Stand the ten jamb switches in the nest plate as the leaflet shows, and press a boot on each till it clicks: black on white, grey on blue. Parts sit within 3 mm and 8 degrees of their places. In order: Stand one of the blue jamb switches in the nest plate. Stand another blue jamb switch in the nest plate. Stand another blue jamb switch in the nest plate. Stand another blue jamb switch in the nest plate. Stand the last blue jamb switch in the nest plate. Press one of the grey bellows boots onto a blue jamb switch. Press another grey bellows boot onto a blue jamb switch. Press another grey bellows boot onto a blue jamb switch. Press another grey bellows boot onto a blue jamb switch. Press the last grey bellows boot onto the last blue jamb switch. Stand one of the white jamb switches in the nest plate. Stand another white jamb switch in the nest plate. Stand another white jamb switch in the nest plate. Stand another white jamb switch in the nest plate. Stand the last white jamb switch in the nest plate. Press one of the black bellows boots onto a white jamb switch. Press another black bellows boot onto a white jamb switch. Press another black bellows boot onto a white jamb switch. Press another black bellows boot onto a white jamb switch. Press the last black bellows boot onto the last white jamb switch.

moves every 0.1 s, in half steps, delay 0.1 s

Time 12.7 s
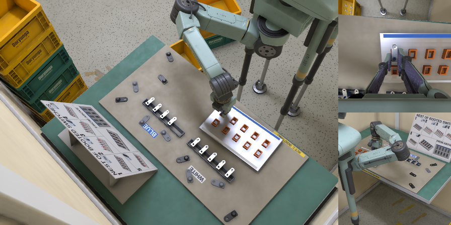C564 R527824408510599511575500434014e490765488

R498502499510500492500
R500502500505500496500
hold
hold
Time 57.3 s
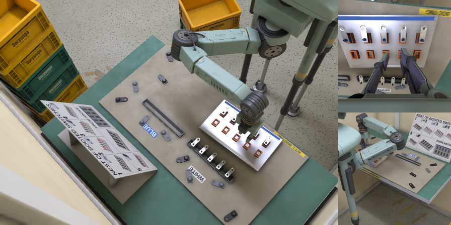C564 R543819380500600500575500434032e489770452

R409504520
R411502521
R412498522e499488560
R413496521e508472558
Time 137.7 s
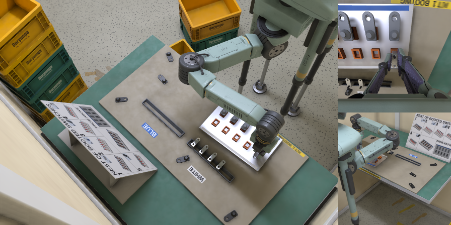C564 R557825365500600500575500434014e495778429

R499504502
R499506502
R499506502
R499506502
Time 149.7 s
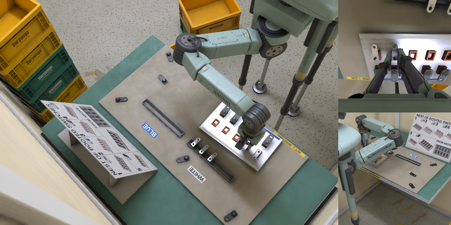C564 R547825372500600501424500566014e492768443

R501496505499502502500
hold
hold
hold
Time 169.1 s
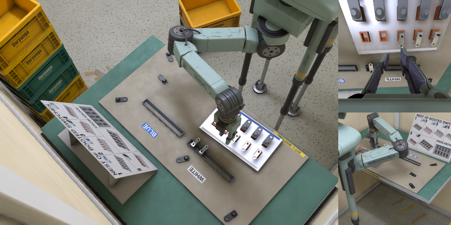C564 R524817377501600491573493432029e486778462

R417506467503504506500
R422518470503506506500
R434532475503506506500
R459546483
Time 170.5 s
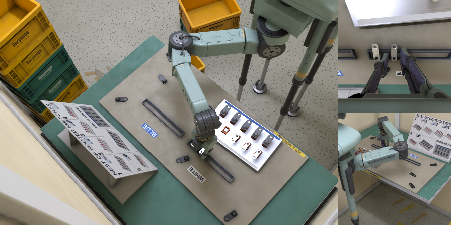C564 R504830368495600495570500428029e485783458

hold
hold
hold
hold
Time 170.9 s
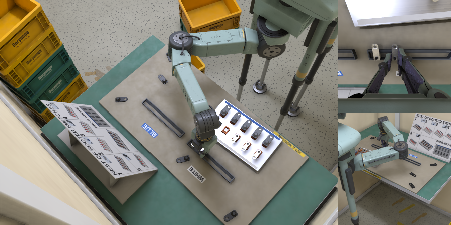C564 R504830368495600495570500428014e485783458

hold
hold
hold
R502490501
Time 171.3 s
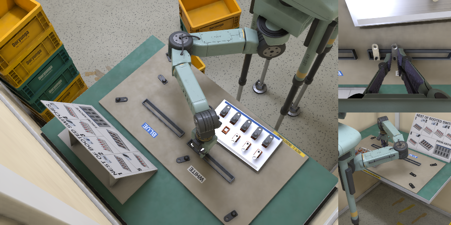C564 R504830368495600495570500428014e485783458

R502476501
R501460503
R501454503500504500500
R502464501500518500500
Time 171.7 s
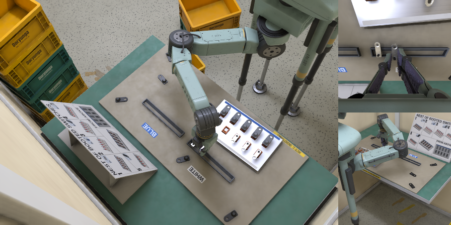C564 R504824369495600495570500428014e486780458

R502478501500532500500
R502486504501538498500
R504486505501538498500
R506488506500538500500
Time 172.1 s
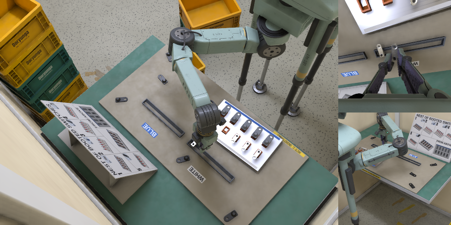C564 R504819369495600497551500414014e486776458

R508490507500538500500
R508492510501538498500
R511492509501536498500
R511494509501536498500
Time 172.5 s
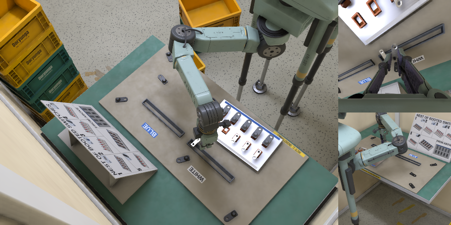C564 R506817371494600499525500403014e487773458

R511496509501538498500
R508498510500538500500
R510500511500538500500
R511500509501538498500
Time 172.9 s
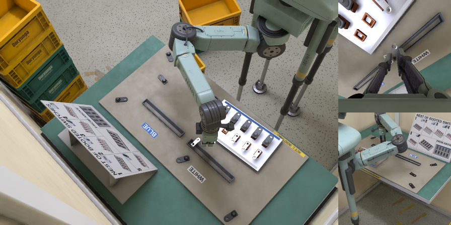C564 R508816373495600500497500400014e488770459

R511500509499538497500
R511500509498538499500
R510500511500538500500
R510500511501538498500
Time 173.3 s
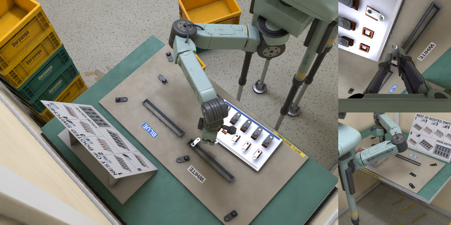C564 R511816375496600501469500405014e488768460

R512500512501536498500
R512500512500536500500
R511500509498538499500
R511500509498538499500
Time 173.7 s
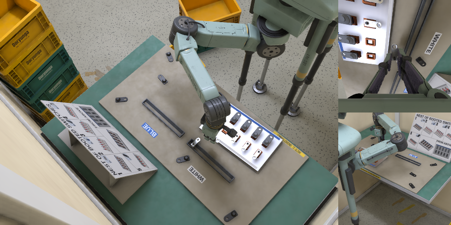C564 R513816377497600502444500417014e489765462

R510500511499538497500
R510500511501538498500
R510500511500538500500
R511500509500538500500
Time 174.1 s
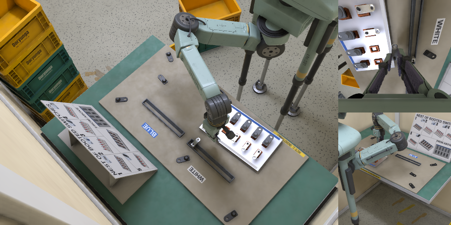C564 R515816380498600503423501437014e490763464

R511500509498538499500
R508500510498538499500
R510500511500536500500e496508507
R513498510500538500500e490524501
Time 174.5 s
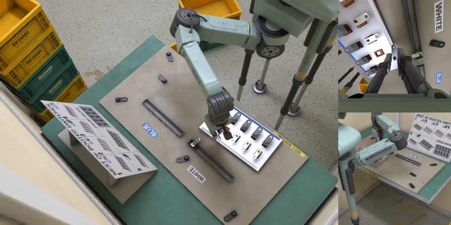C564 R517816382499600502408500461014e491760466

R511498509500538500500
R511500509500538500500
R513500510498538499500
R511500509498538499500e501498510
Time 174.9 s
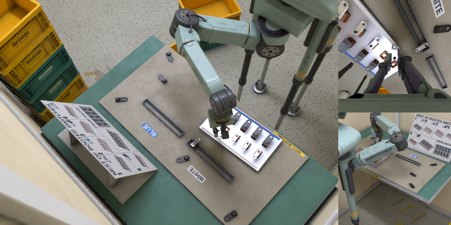C564 R520816384500600502401500489014e490761467

R508498510498538499500e494518503
R511500509500536500500e495514504
R511502509500538500500e500498507
R510500511500538500500
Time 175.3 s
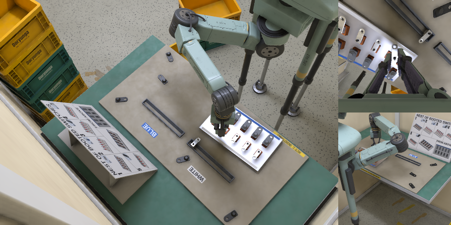C564 R522816386500600501401500517014e489763469

R512500512500538500500
R513500510500538500500e497510505
R511500509500538500500e494520503
R511502509500536500500e499504506
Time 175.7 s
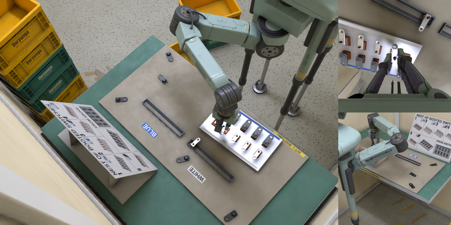C564 R525816388500600500410500544014e490761471

R511504509500536500500
R511516509500530500500
R508528510500518500500
R504528505498508499500
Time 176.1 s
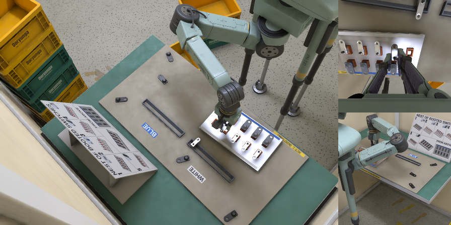C564 R527818390500600500423500564014e490761472

R501524503
R499516502500500500500
R500506500
hold
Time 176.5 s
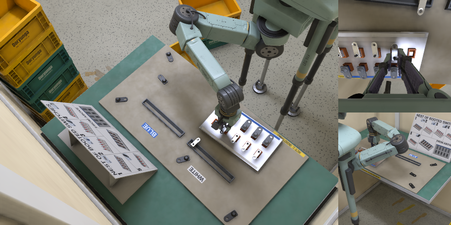C564 R527823390501600500425500566014e490763473

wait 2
R501502498500502500500
R501504498
R500506500
R500506500
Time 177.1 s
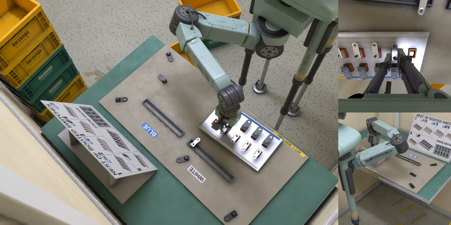C564 R528823390500600500425500566014e490762472

R500506500
R500508500
R500508500
R500504500
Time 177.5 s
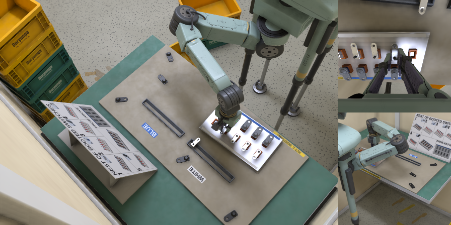C564 R528825390500600500425500566014e490763472

hold
hold
R503500502
R504502505
R502504504
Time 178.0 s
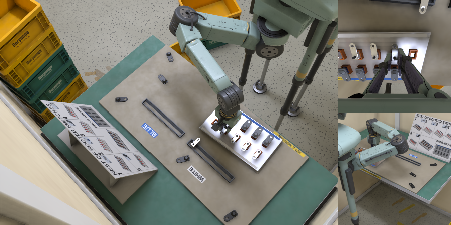C564 R528825390500600500425500566014e489763472

R502504501
R502506501
R503506502
R503506502
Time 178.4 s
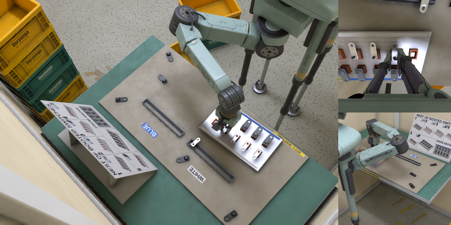C564 R528826390500600500425500566014e489763472

R503506502
R503506502
hold
hold
R501506503501500498515
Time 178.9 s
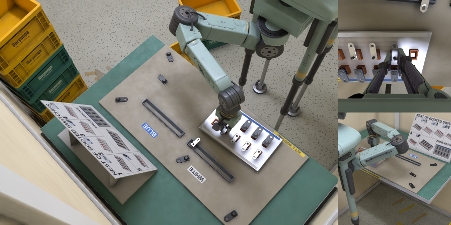C564 R528826391500600499425500566014e489763472

hold
R502504501
hold
hold
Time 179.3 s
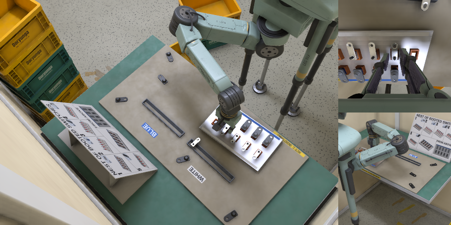C564 R528827391500600500425500566029e489764472

hold
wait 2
R500490500
R501478498
R499464497
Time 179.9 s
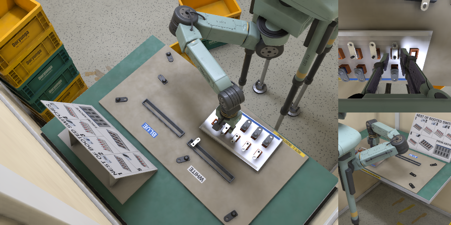C564 R528826391500600500425500566029e489764472

R493456496499500502500
R468464488499502502500
R440476476496504502500
R425492470496504502500
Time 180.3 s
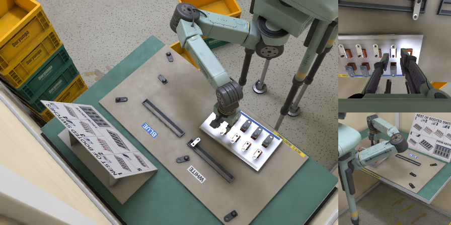C564 R524818389499600499426500567029e491760473

R422498468498506503500
R422500468498506503500
R420502466497504505500
R429518467495504504500
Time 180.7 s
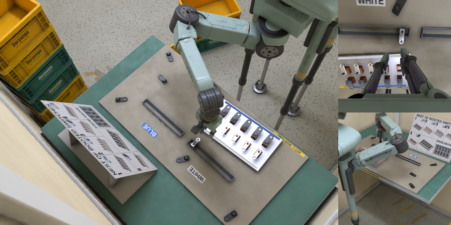C564 R507817382498600497428500570029e490762472

R441534470495504504500
R465546481
R483550493498502503500e490528497
R497542498
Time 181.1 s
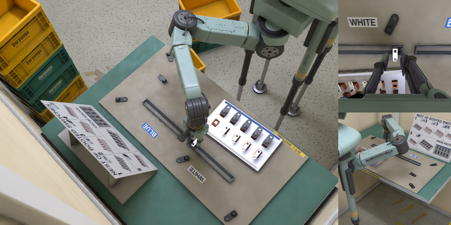C564 R496825377496600495430500571029e488766470

R498528499
R498514499
R500504500
hold
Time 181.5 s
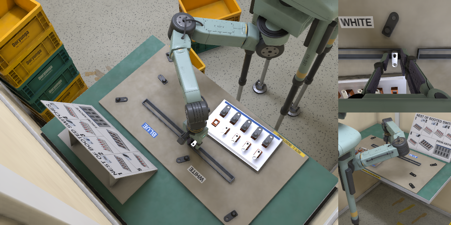C564 R496830377495600495430500572029e487770470

hold
R500500500500500500478
hold
hold
hold
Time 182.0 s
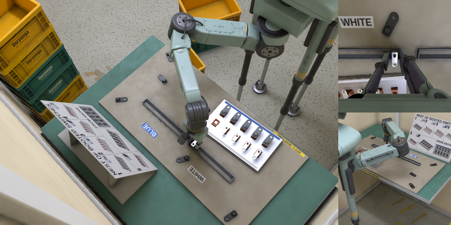C564 R496830377495600495430500572023e487770470

hold
hold
hold
hold
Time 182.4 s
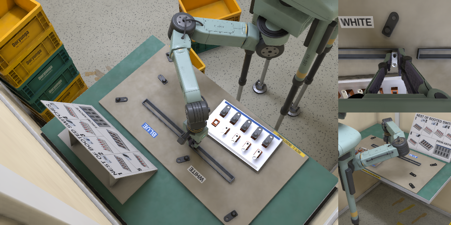C564 R496830377495600495430500572014e487770470

hold
hold
R500490500
R502478501
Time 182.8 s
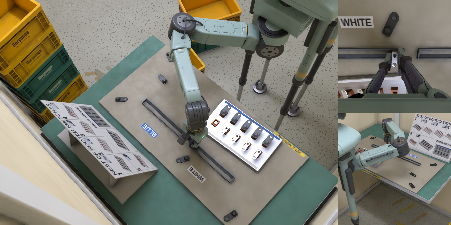C564 R496830377495600495430500572014e487770470

R502462501
R501454503500498500500
R501462503501486498500
R501478503501472498500
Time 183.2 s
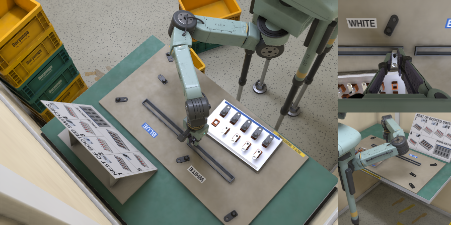C564 R496823377495600495430500571014e488766470

R502488501501464498500
R503490502500462500500
R505488503502462501500
R507488504502462501500
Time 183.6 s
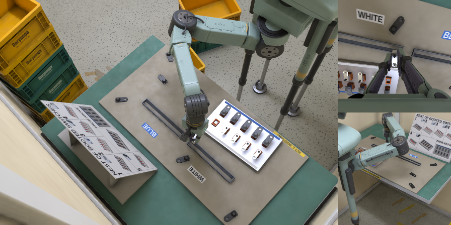C564 R496819378497600494415501553014e488767471

R509492505501464498500
R508494507501464498500
R507494509500464500500
R508494510500464500500
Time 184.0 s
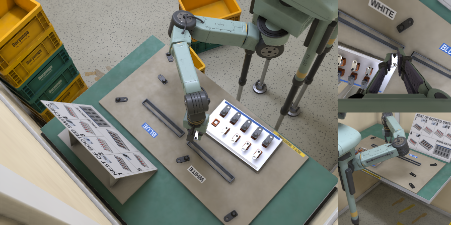C564 R498817379499600494404501527014e488768471

R508498510502462501500
R508498510502462501500
R509500508500462500500
R510500511501464498500
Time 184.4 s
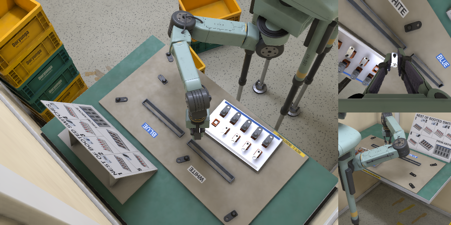C564 R500816381500600495400500500014e487770472

R508500510503464499500
R508500510502464501500
R508500510500464500500
R508500510500464500500
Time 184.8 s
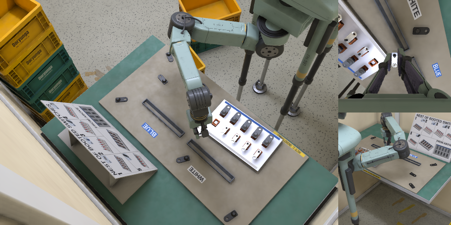C564 R502816383501600496404500473014e487772473

R508500510502464501500
R508500510502462501500
R509500508500462500500e500498504
R509500508501464498500e505484508
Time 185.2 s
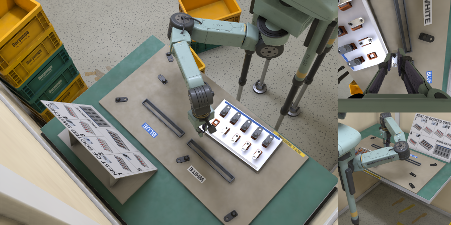C564 R504816385502600496415500447014e486774474

R511500509502464501500e503486506
R511500509502464501500
R508500510500464500500
R508500510500462500500
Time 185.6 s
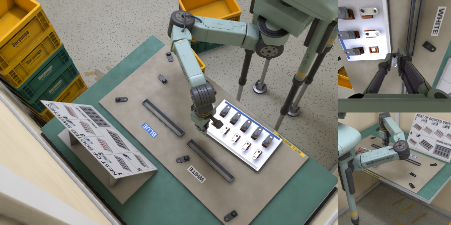C564 R506816387502600498432500426014e487772475

R508498510500464500500e503492506
R508500510502464501500e508476510
R508500510502464501500e505484508
R510500511500462500500
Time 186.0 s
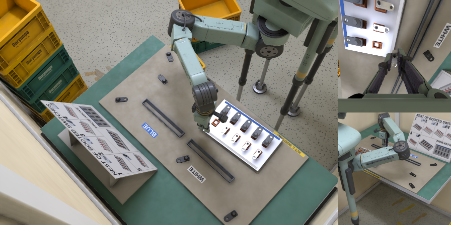C564 R507816389503600499455500411014e487771476

R508500510500464500500
R508502510500464500500
R509500508500464500500
R509498508502464501500e502490504
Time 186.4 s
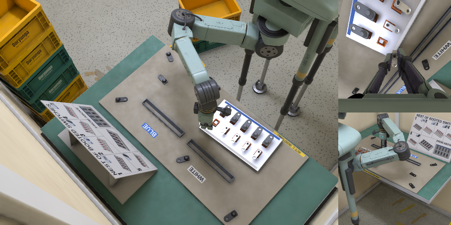C564 R509816391503600499481500402014e487773477

R509498508502462501500e507474509
R510500511499462502500e506484510
R510500511499464502500
R508500510500464500500
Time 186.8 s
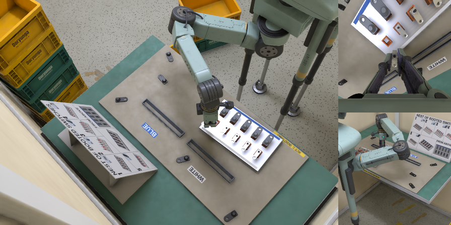C564 R512816393502600500509500400014e487770479

R508500510500462500500
R508500510500464500500e502494508
R508500510500464500500e507478511
R510500511500464500500e504486509
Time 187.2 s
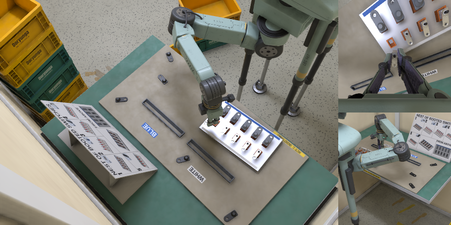C564 R513816395501600500536500407014e487772480

R511502509500464500500e500506504
R508504510499464502500
R509504508499464502500
R509506508500464500500
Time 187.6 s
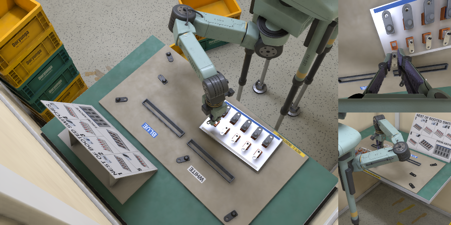C564 R515816397500600500560500420014e488771481

R508518507500474500500
R506528506500484500500
R504530505500492500500
R501526503
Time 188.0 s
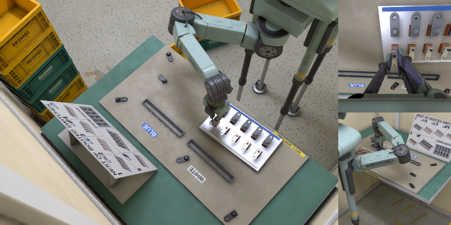C564 R517820398500600500575500433014e487775482

R500514500
hold
hold
hold
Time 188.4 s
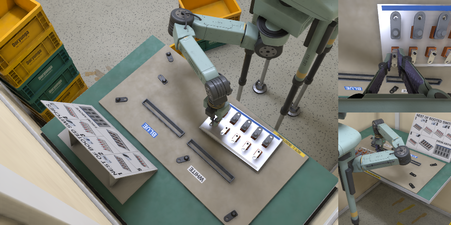C564 R517823399500600500575500434014e486777482

R499502497
hold
R501504498
R500504500
R500506500
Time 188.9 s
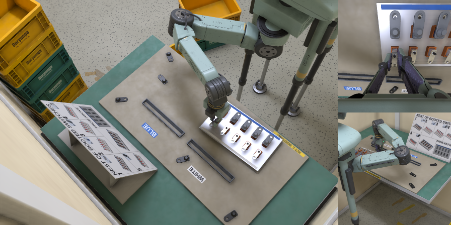C564 R517824398500600500575500434014e486778482

R500506500
R500506500
R500504500
hold
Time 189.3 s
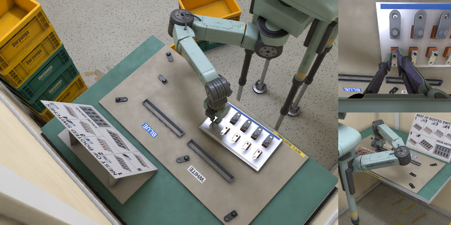C564 R517825398500600500575500434014e486778482

hold
R498500499
R498496499
hold
hold
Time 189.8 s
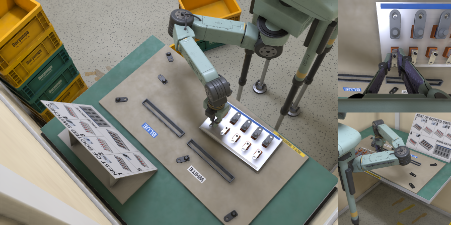C564 R517824398500600500575500434014e486778482

R502502501
R502504501
R500504500
R498504499
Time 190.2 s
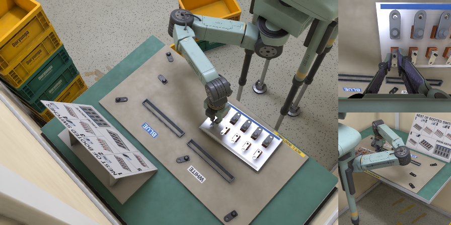C564 R517825398500600500575500434014e486778482

hold
hold
R498506499
R498508499
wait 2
R498502499
R497498498
hold
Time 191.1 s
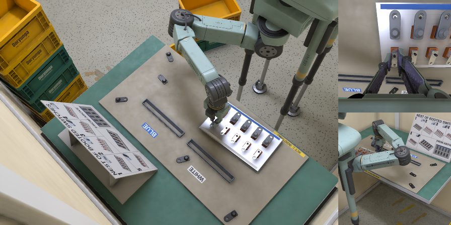C564 R517825398500600500575500434014e486778482

R498502499
R500504500
R500506500
hold
